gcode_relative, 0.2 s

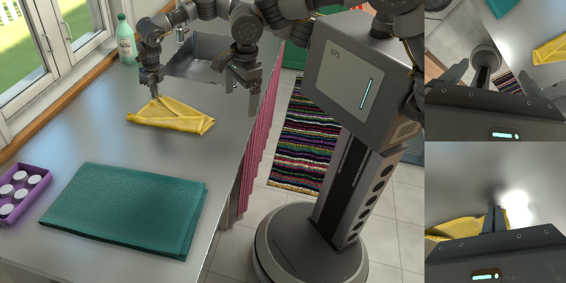R 533 -588 19, 0 0 -100, -86 -52 0, 3. L 453 -59 299, 0 0 -100, 0 -100 0, 110. Camera 862 563 821, -34 -66 -67, -89 46 1

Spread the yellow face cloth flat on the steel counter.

T1 G91 G1 X0.7 Y1.2 Z3.1 A0.0 B0.0 C0.0 S1.8
